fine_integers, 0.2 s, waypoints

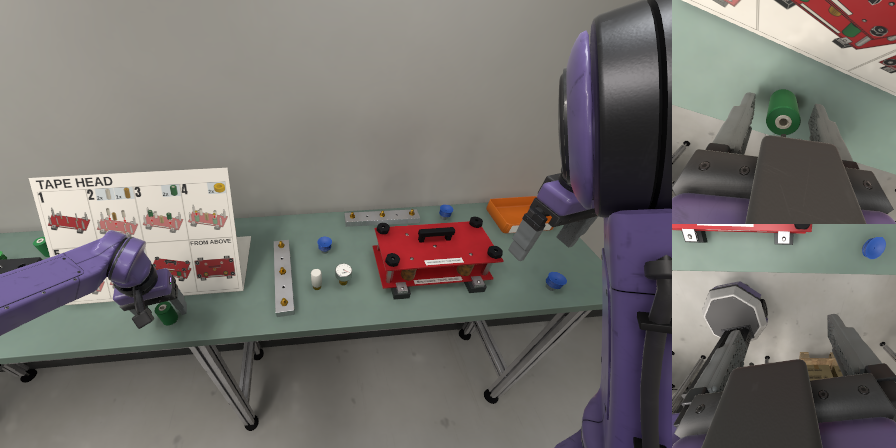R 372 -474 260, 0 0 -100, 0 -100 0, 94. L 596 230 35, 10 0 -99, 0 -100 0, 63. Base. Head -17 43. Camera 129 -25 648, 70 -22 -68, -30 -96 0
37215,-47369,26023,31410,26,13,9400,59607,23021,3523,31359,-19,1626,6299,0,0,0,-3005,7525

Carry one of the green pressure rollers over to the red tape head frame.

37217,-47372,26027,31410,25,16,9400,59600,23034,3558,31385,-40,1526,2299,99,0,-7,-3005,7525
